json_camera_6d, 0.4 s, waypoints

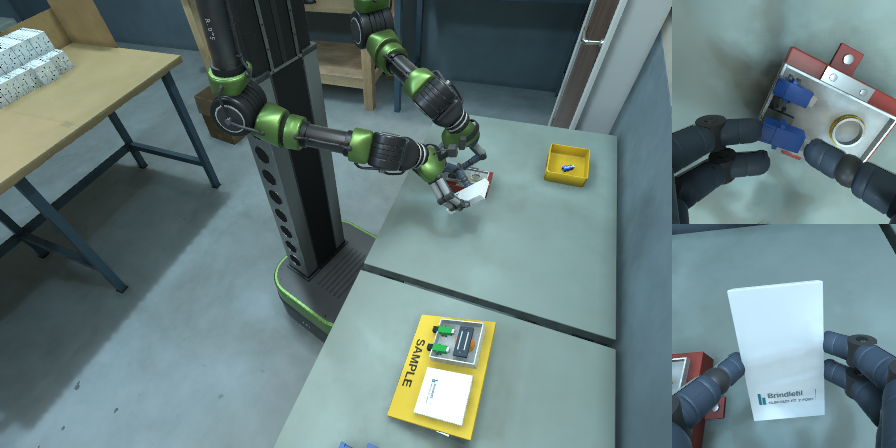R 310 -71 939, 76 62 20, -42 70 -57, 51, tips 0 -35 145, 12 33 146, -12 33 146. L 325 -147 1052, 13 65 75, 99 -2 -15, 23, tips 0 22 128, 12 -22 130, -12 -16 129. Base. Camera 781, -11 -66 -74
{"right": {"position": [0.310, -0.071, 0.939], "rotation": [0.496, -0.347, -0.796, -0.423, 0.704, -0.570], "gripper": 0.051, "thumb": [0.000, -0.035, 0.145], "index": [0.012, 0.033, 0.146], "middle": [-0.012, 0.033, 0.146]}, "left": {"position": [0.325, -0.147, 1.052], "rotation": [0.081, -0.760, 0.645, 0.988, -0.022, -0.150], "gripper": 0.023, "thumb": [0.000, 0.022, 0.128], "index": [0.012, -0.022, 0.130], "middle": [-0.012, -0.016, 0.129]}, "base": [0.000, 0.000, 0.000]}

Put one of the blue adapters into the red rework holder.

{"right": {"position": [0.311, -0.072, 0.939], "rotation": [0.501, -0.341, -0.795, -0.426, 0.702, -0.570], "gripper": 0.036, "thumb": [0.000, -0.002, 0.135], "index": [0.012, 0.006, 0.137], "middle": [-0.012, 0.006, 0.137]}, "left": {"position": [0.322, -0.136, 1.062], "rotation": [0.130, -0.757, 0.640, 0.983, 0.015, -0.181], "gripper": 0.008, "thumb": [0.000, 0.018, 0.127], "index": [0.012, -0.017, 0.128], "middle": [-0.012, -0.017, 0.129]}, "base": [0.000, 0.000, 0.000]}
